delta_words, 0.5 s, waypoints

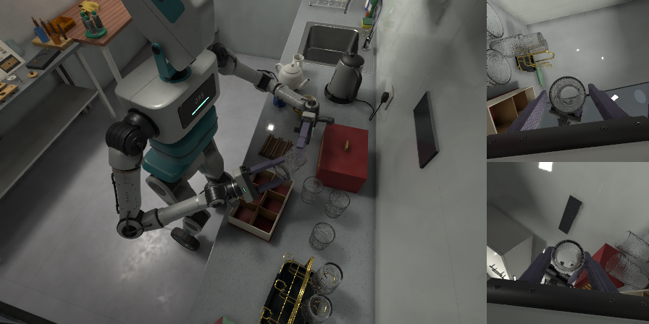R 131 756 508, 93 -24 28, 33 89 -32, 68. L 190 756 569, -33 -3 -94, -5 -100 5, 92. Base. Camera 1000, -1 81 58, 100 1 0

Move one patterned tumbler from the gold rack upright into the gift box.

R up 1 tipaway 0 close 8 L left 2 down 1 near 1 close 24
